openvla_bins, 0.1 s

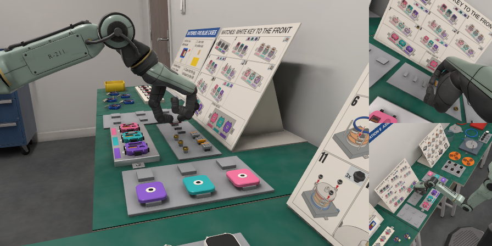R -21 1 749, 2 92 39, 97 -11 21, 1, tips 23 41 129, 25 69 130, 8 53 79, -13 49 71. Camera 1050, -3 -96 -28

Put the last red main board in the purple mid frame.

118 130 115 132 128 128 0 128 128 128 128 128 128 128 128 128 128 128 127
